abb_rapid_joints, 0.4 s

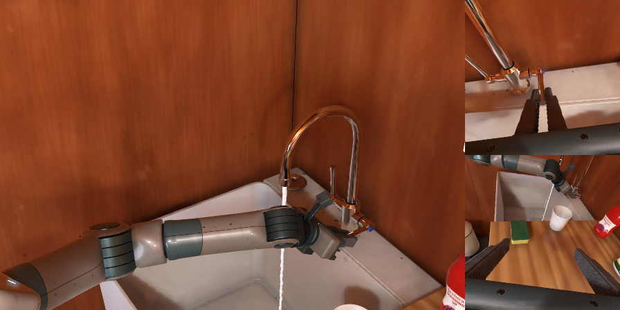R joints 49 40 -26 126 -98 80 -9, 566 -106 176, 32 74 -60, 94 -32 10, 128. L joints 62 35 -58 71 -155 54 43, 927 362 12, 81 14 -57, 11 -99 -9, 13. Torso joints 687. Camera 20 -638 1122, 43 71 -55, 85 -53 -1
T_ROB_R: MoveAbsJ [49.3,40.2,-26.5,125.8,-97.6,80.4,-9.2], vmax, fine, tool0;
T_ROB_R: g_MoveTo 128.0;
T_ROB_L: MoveAbsJ [62.2,34.6,-58.4,70.5,-155.3,53.8,43.2], vmax, fine, tool0;
T_ROB_L: g_MoveTo 12.8;
Set_torso [686.8];

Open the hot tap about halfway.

T_ROB_L: MoveAbsJ [62.2,34.6,-58.4,70.6,-155.3,53.9,43.3], vmax, fine, tool0;
T_ROB_L: g_MoveTo 31.8;
